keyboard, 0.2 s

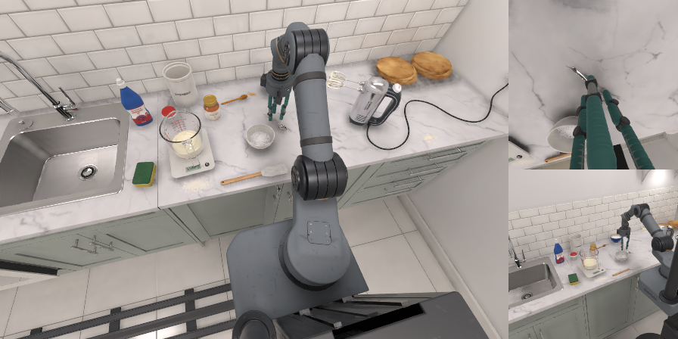R 95 695 698, 0 100 0, 79 0 61, 41. Base. Camera 1638, 0 86 51, 100 0 0

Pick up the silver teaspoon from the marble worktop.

> f15 s1
